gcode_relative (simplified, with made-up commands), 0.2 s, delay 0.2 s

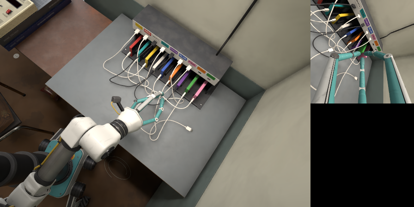R 435 -452 165, 83 -38 -41, -15 -85 50, 13, tips 0 -13 200, 11 7 199, -11 6 199. Base. Camera 180 -464 841, 32 3 -95, 33 -94 8

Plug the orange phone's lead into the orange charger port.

G91 G1 X-12.5 Y20.5 Z-18.4 A1.6 B2.6 C-0.5 S13.8
